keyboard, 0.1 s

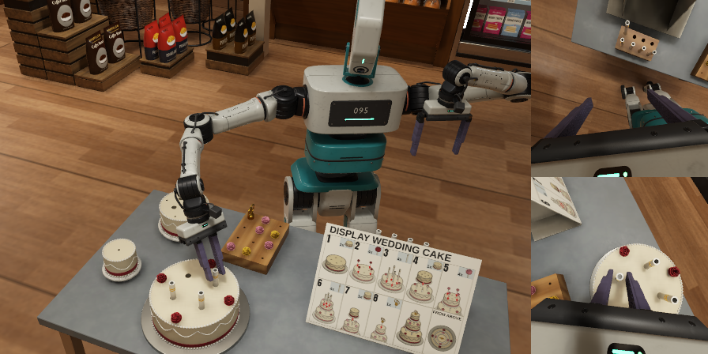R -100 1029 957, 27 90 -33, -77 0 -63, 30. L 565 813 1297, 0 100 0, -99 0 -11, 128. Base. Camera 1979, 2 59 81, 100 -4 0

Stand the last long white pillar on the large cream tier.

R> d1 r18 w1
